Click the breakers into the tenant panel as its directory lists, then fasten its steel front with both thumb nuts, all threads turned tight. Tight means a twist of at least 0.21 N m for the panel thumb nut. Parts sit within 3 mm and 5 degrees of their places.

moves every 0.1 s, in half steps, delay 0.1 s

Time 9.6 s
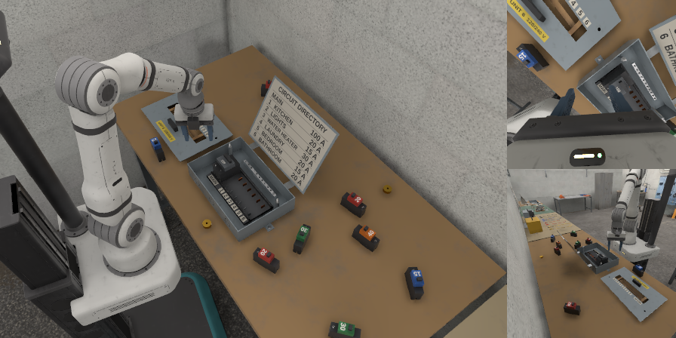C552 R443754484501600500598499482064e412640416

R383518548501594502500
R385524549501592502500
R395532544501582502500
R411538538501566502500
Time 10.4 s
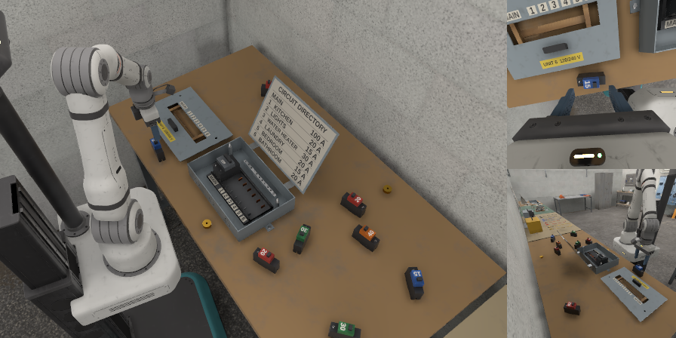C552 R408766499500600499545499411064e406644431

R500502500502500501500
hold
hold
hold
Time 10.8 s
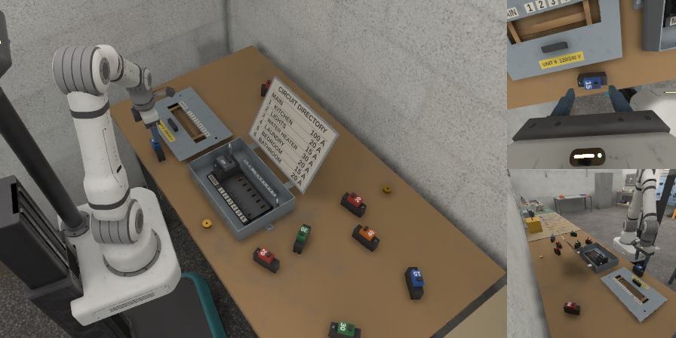C552 R408767499500600500545500411064e406644431

R499520498
R497542495
R497556497
R499556498500500500464
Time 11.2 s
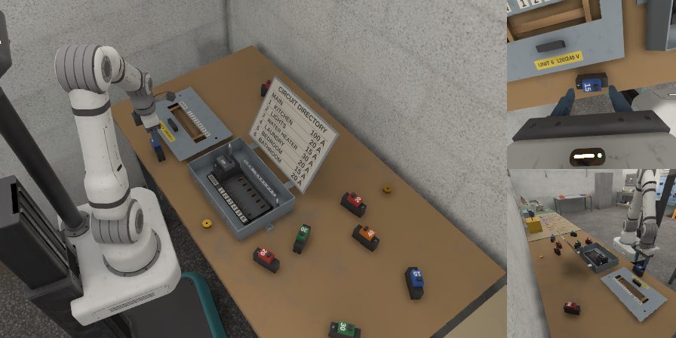C552 R407774498500600500545500411064e406646436

R500542500
R500522500
R500508500
hold
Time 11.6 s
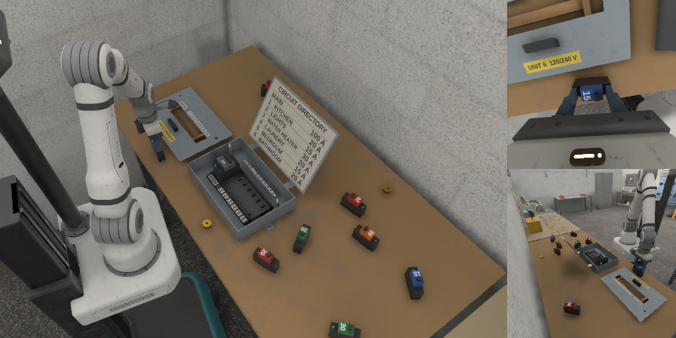C552 R407780498500600500545500411044e406648440

hold
hold
R501474498
R503444497500496500500
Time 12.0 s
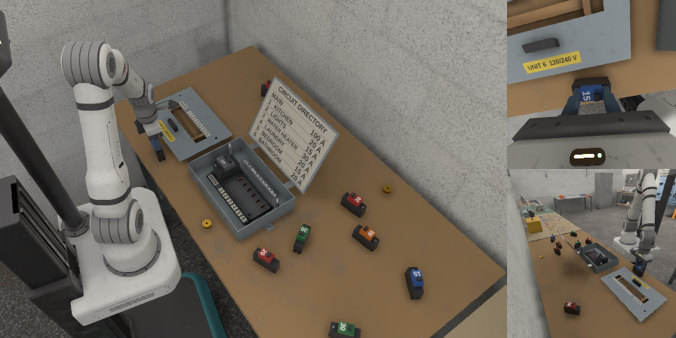C552 R407779498500600500545500411039e406648439

R514412489500482500500
R529396481500468500500
R550402467500456500500
R569418452500448500500
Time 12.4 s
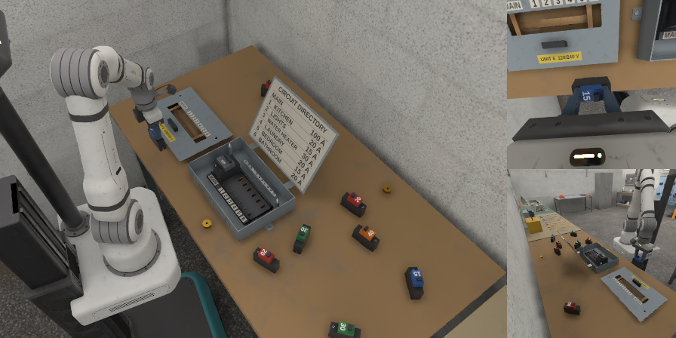C552 R413759494499600501563501422039e407641422

R584438442498444499500
R594454437499444498500
R599470434499444498500
R602482431499444498500
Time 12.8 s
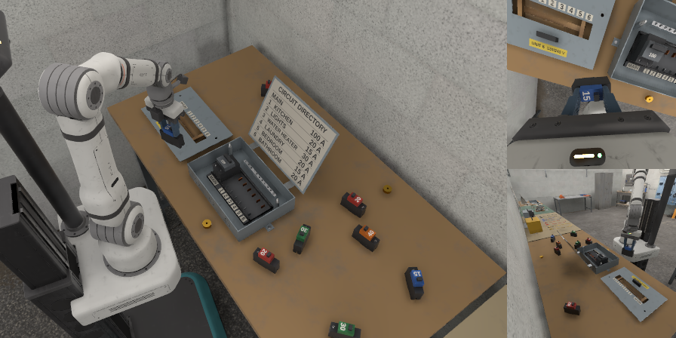C552 R432748482499600501588501453039e408639407

R603492429498442499500
R603496429498442499500
R603502429499444498500
R604508431499444498500
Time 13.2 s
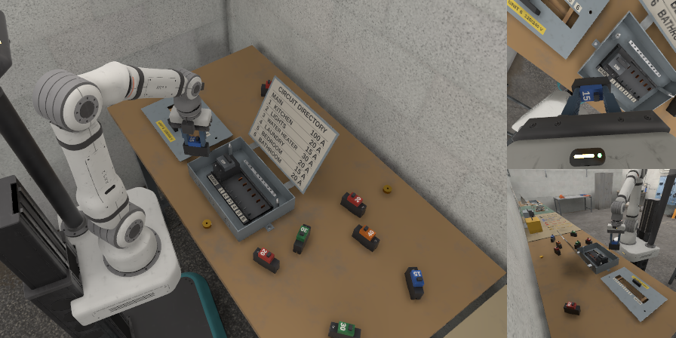C552 R453747467499600500600501493039e408639402

R604512431499444498500
R604516431498444499500
R602522431498444499500
R600526432501444498500
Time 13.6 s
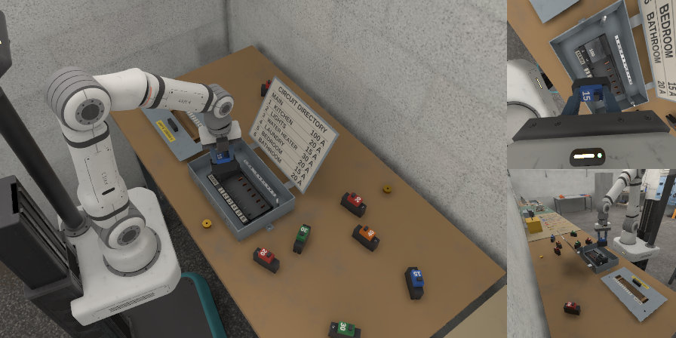C552 R475750452499600500594501533039e414639405

R589534441501456498500
R571540450499470498500
R547542468498482499500
R524538484
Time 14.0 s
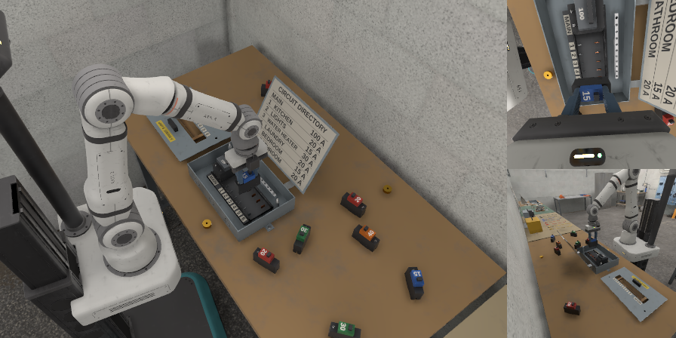C552 R490758442499600500583501555039e425641408

R508524494
hold
hold
R500500500
hold
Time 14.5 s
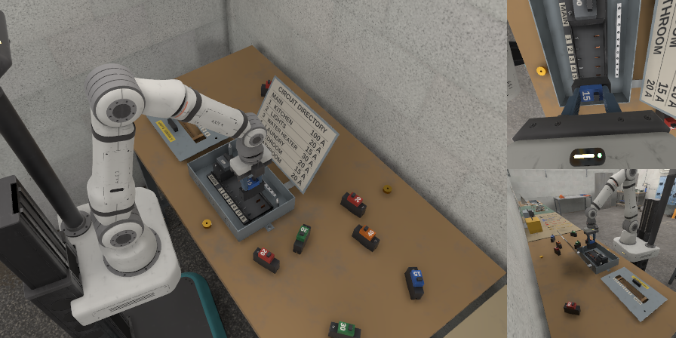C552 R491761441499600500583501556039e428642409

hold
hold
R502518501
R502540499
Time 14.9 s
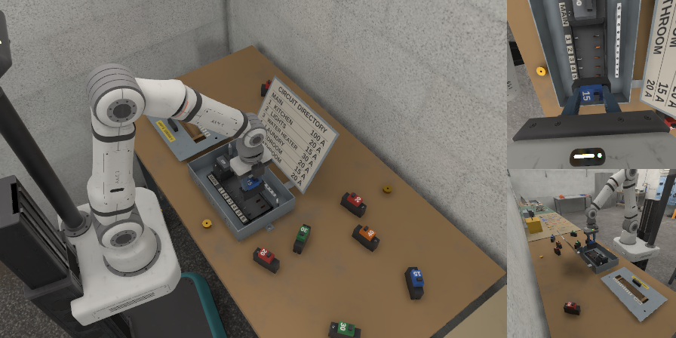C552 R491762441499600500583501556039e429642409

R502554499
R502552501501500498500
R500544500
R500538500
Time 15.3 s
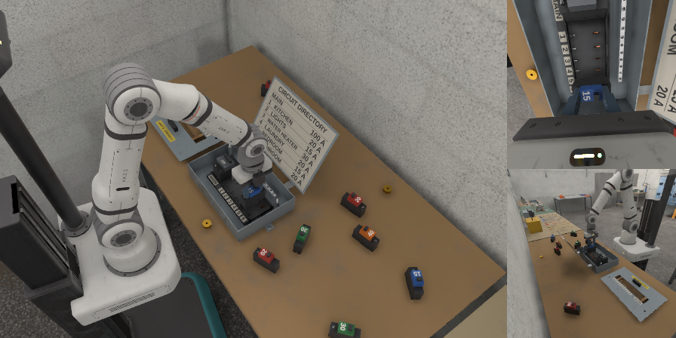C552 R491773441500600500583500556039e436645413

R500538500
R500538500
R501522502
R501512502
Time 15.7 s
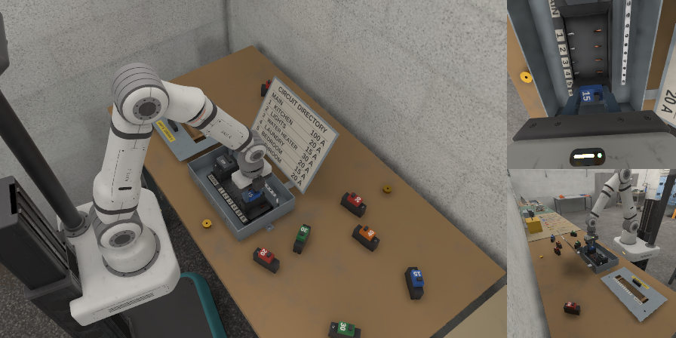C552 R491776441500600500583500556039e439646414

R501502502
R501494502
hold
R501492502
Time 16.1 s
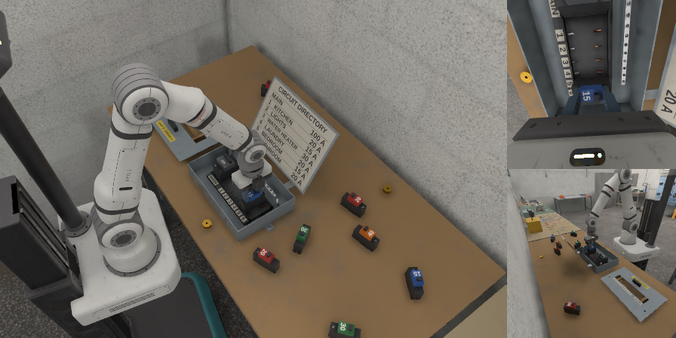C552 R491776441500600500583500556039e438646414

hold
hold
R501494502500500500513
hold
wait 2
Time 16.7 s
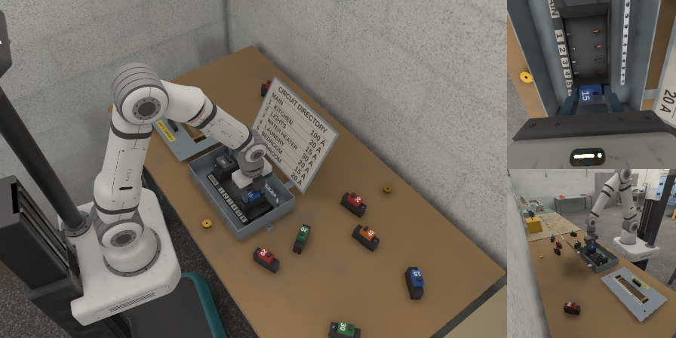C552 R491776442500600500583500556052e438646414

R500486500
R500462500
R507438498500502500512
R518424495500508500500
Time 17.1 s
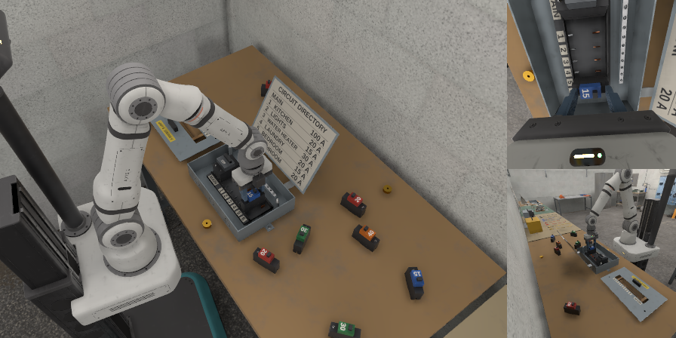C552 R491770441500600500583500556052e433644411

R547428491500522500500
R579442486500540500500
R607462484499554502500
R620478482499560502500
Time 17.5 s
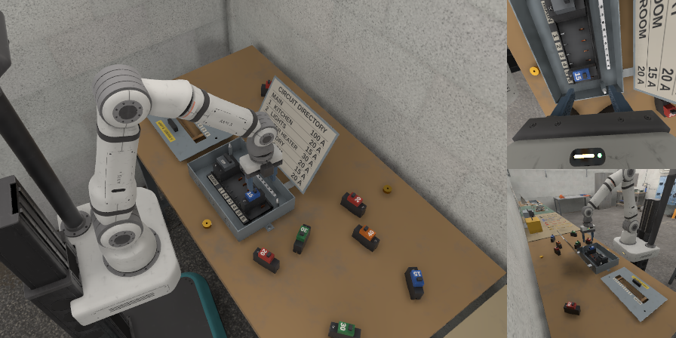C552 R504756439500600500593500537064e436644410

R625490481500562500500
R627498482499562498500
R629504482499562498500
R628510484501562498500
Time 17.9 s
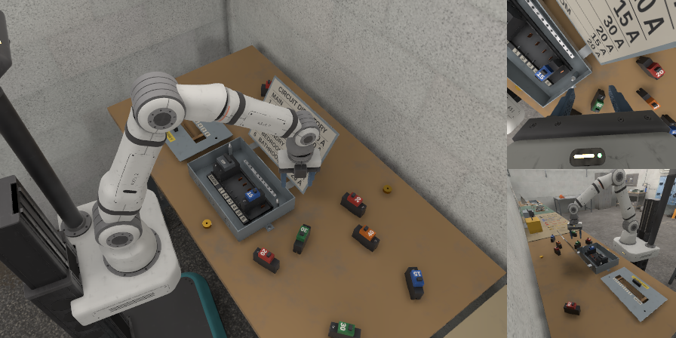C552 R530754436499600500600501493064e454653411

R627514488501562498500
R625518494500562500500
R617526506500558500500
R600536522501552498500
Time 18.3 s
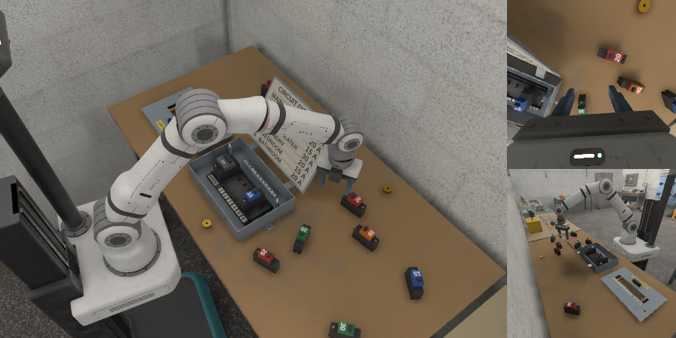C552 R557758433499600500586501449064e475669413

R571540528499538498500
R539540524499520498500
R516530515
R504514507501502498500
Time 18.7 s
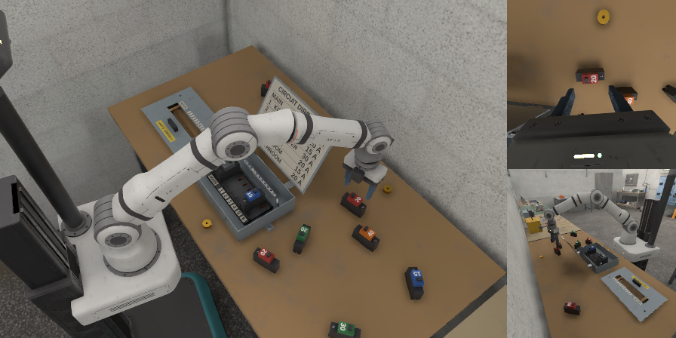C552 R570766438499600500572500431064e484680416

hold
hold
R498498499
hold
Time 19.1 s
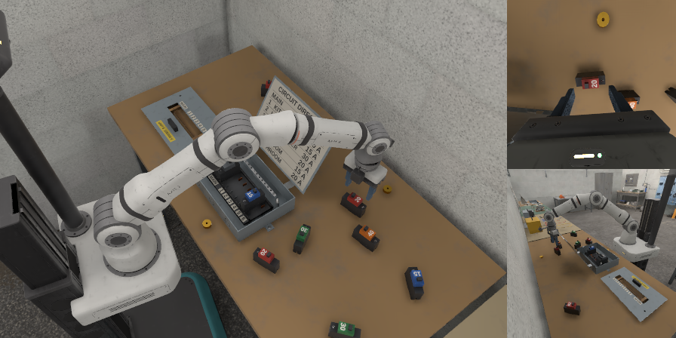C552 R570767439500600500572500430064e484680416

hold
hold
R498520501
R497542503501498502500
R497558503
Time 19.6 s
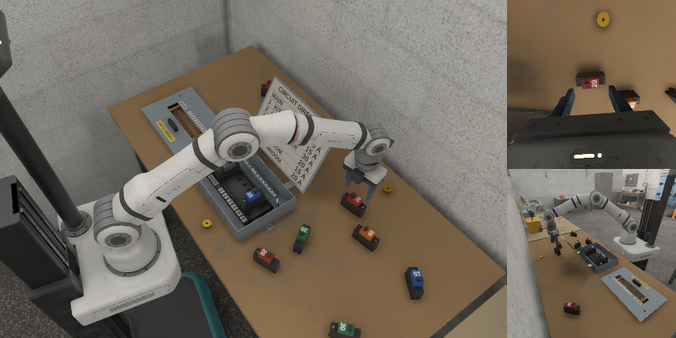C552 R569769439500600500572500431064e485681417

R500558500500500500464
R498542499
R498522499
R500508500
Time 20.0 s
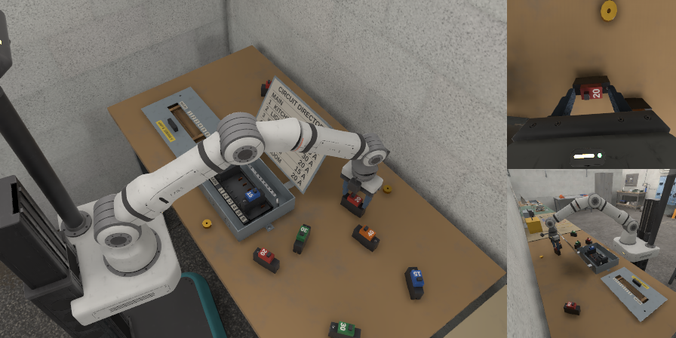C552 R569780439499600500572501431054e487684417

hold
hold
R498472499500502500500
R497442497500508500500
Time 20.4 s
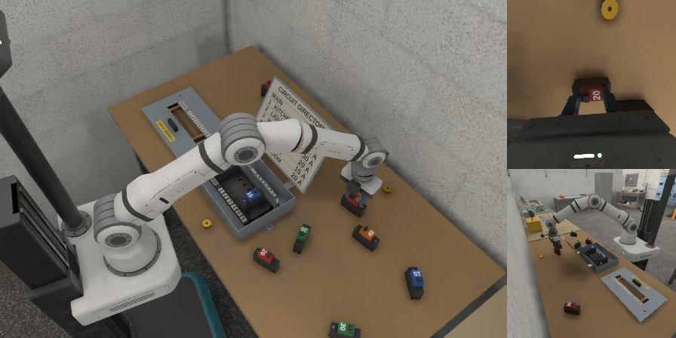C552 R569780439499600500572501431039e486684417

R490408491500526500500
R480392482500544500500
R458392473500556500500
R435402468500562500500
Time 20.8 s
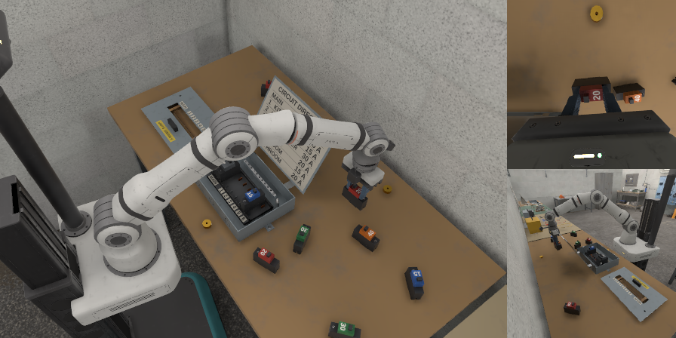C552 R566761436500600500555501416039e478673414

R411422477500564500500
R395440489500566500500
R384460503499564502500
R379474512499564502500
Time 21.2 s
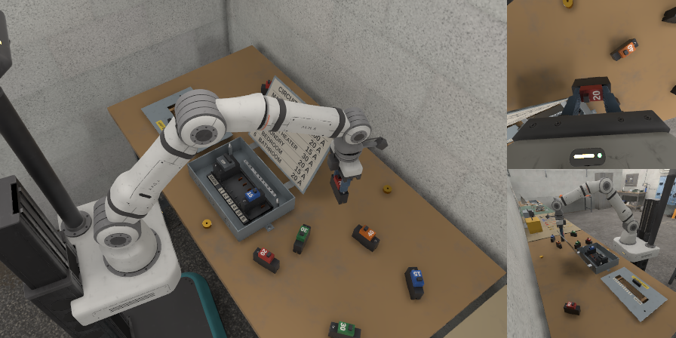C552 R547746432500600501510501401039e459655411

R377488519500564500500
R375496525500566500500
R376502530500566500500
R379508533499564502500
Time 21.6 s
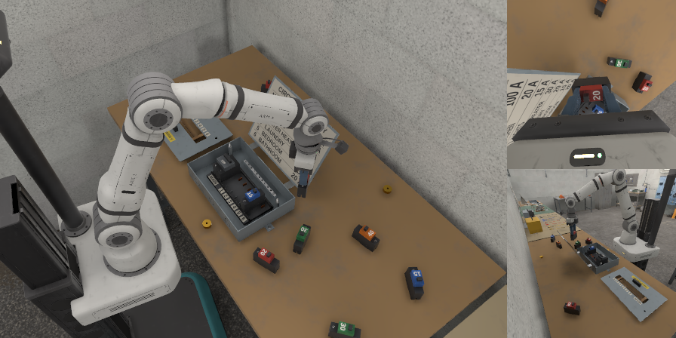C552 R521743437501600500463500407039e438645409

R381516535501564502500
R385524534502562501500
R401534531502552501500
R419540526500540500500
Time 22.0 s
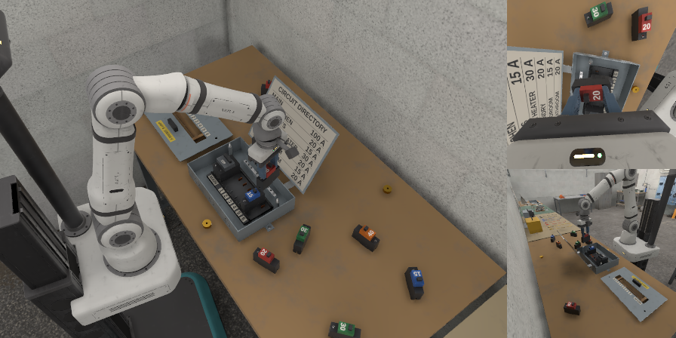C552 R497748444501600500426501432039e424641407

R451540519499524502500
R474536509501510502500
R491522503
hold
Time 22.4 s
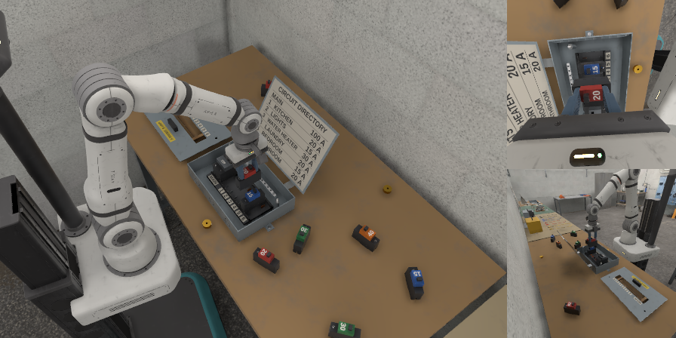C552 R487756447499600500417500444039e424641408

R500498500
hold
hold
hold
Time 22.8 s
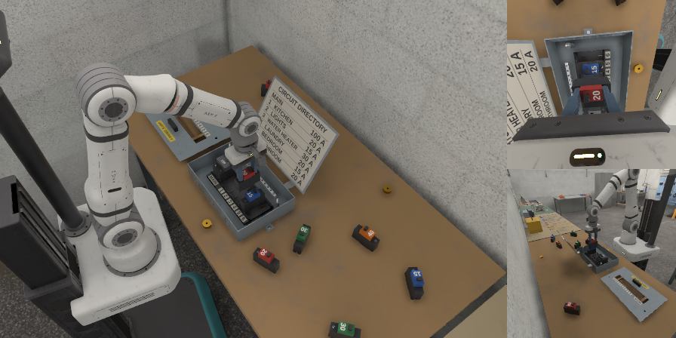C552 R487756447500600501417500444039e424641408

hold
R500512500
R500526500
R500544500
R500556500
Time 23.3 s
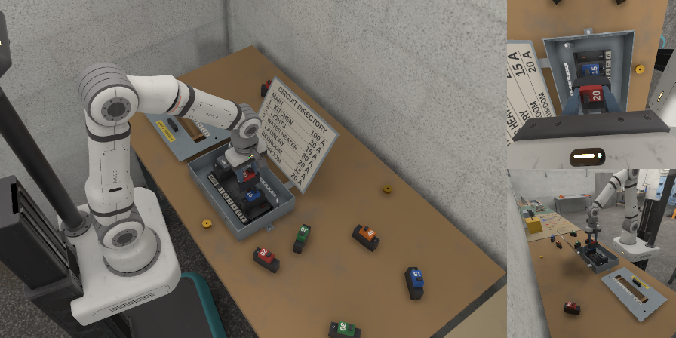C552 R488760447500600501417500444039e427642410

R500560500
R500556500
R500546500
R500536500
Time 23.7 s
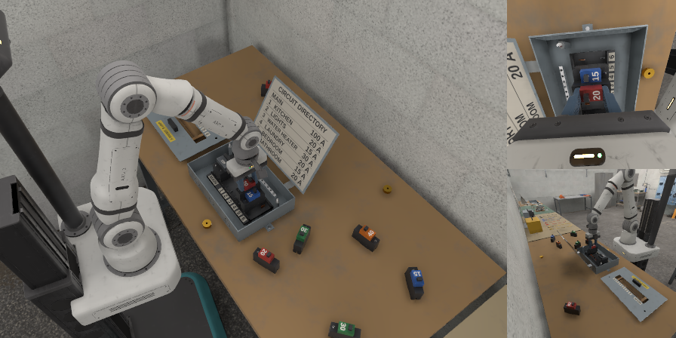C552 R488772447499600500417500444039e435645415

R498536499
R498538499
R502522501
R502512501
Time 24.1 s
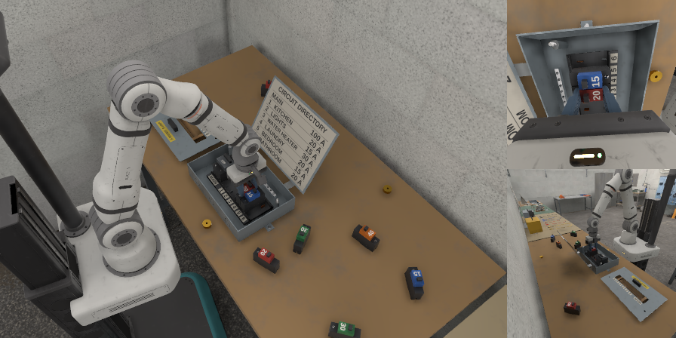C552 R487776447500600501417500444039e437646416

R502502501
R502494501
R502492501
hold
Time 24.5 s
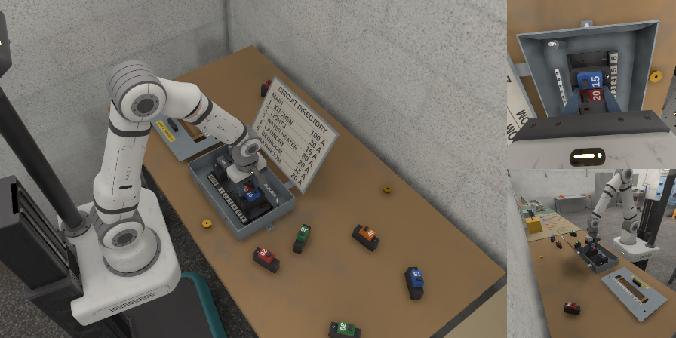C552 R487776447500600501417500444039e436646416

hold
R502492501500500500513
hold
hold
hold
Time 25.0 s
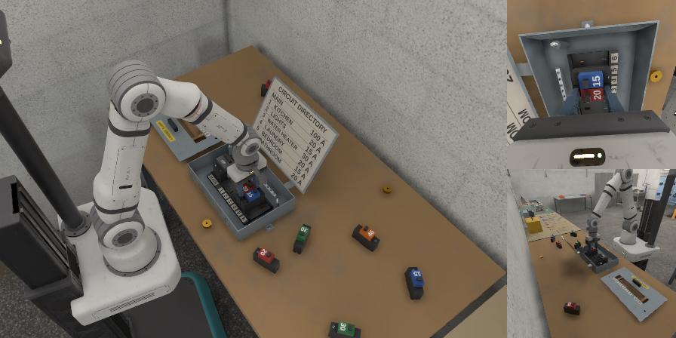C552 R488775447500600501417500444052e436645415

hold
hold
R498486499
R498460499
R500434492500508500512
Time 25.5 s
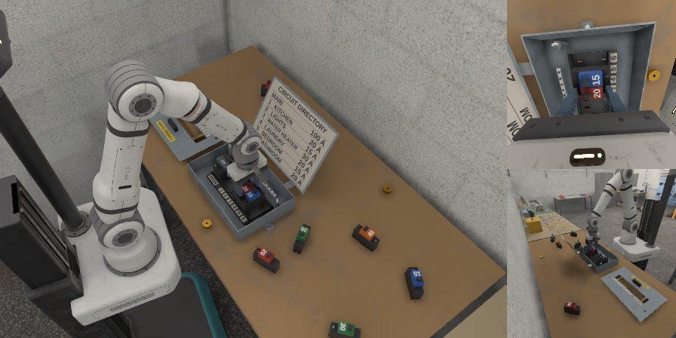C552 R488772447500600501417500444052e433644414

R504418478500520500500
R512422453500536500500
R520442420500556500500
R527468391500570500500
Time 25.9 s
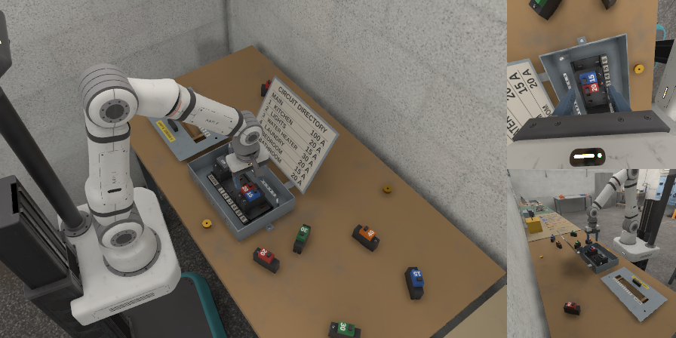C552 R490756437500600501406500467064e423641406

R529490375499578502500
R530506371499580502500
R530518371498580501500
R529528377498576501500
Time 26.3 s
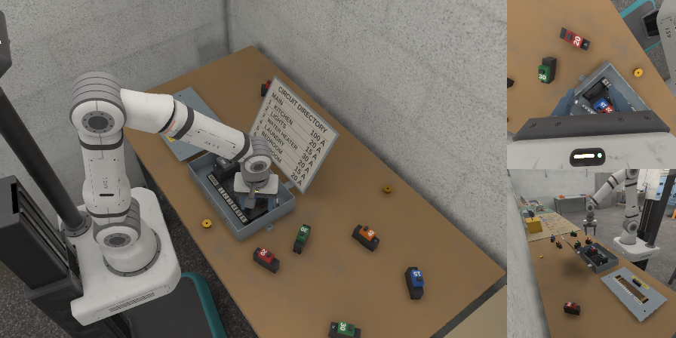C552 R496756411499600502403499524064e423640400

R527538389498568499500
R521544417498550499500
R511544449498526499500
R505534476498510499500
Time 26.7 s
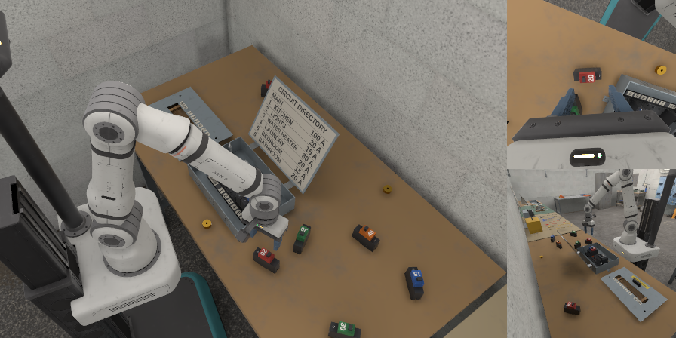C552 R500764393499600502418499557064e432642396

R502518492
hold
hold
hold
hold
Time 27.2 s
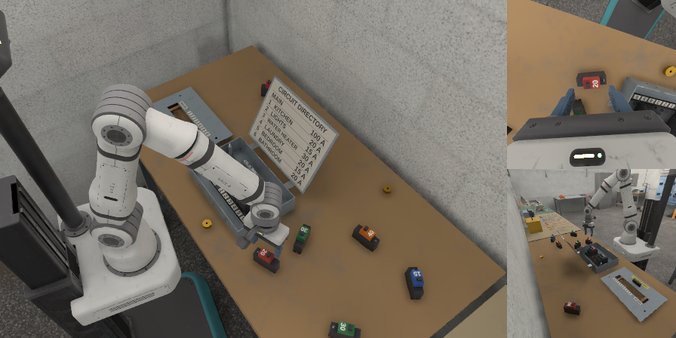C552 R501767392500600501419499558064e434643395

R499522502
R499544502498498499500
R502558501
R502556501500500500464
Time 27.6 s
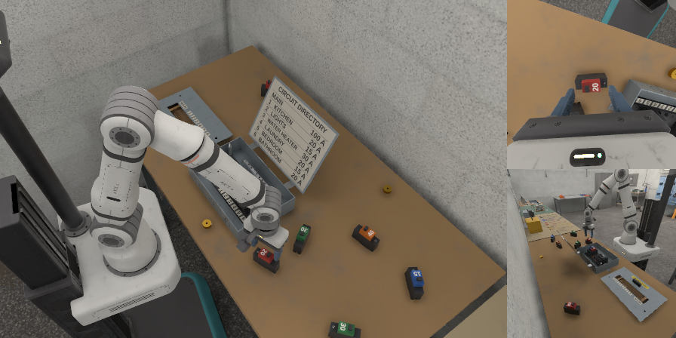C552 R501774392500600500418500557064e440645395

R500542500
R500522500
R499508502
hold
